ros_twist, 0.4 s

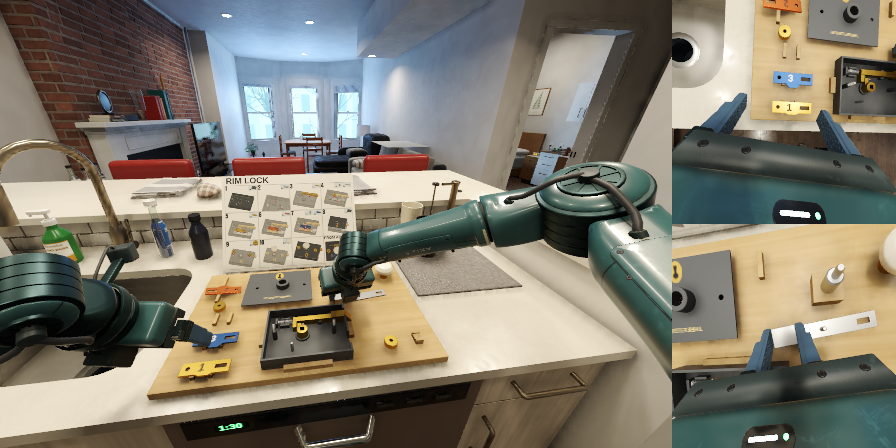R 585 -80 954, 49 6 -87, 13 -99 0, 31. L 424 213 1036, 51 -8 -85, -15 -99 1, 98. Base. Camera 121 -12 1358, 90 -11 -41, -13 -99 0

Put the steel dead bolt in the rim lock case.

right_twist: {linear: {x: 0.000, y: 0.000, z: 0.097}, angular: {x: 0.00, y: 0.00, z: 0.00}}
right_gripper: {position: 0.000}
left_twist: {linear: {x: 0.000, y: 0.000, z: 0.000}, angular: {x: 0.00, y: 0.00, z: 0.00}}
left_gripper: {position: 0.098}
cmd_vel: {linear: {x: 0.000, y: 0.000}, angular: {z: 0.000}}
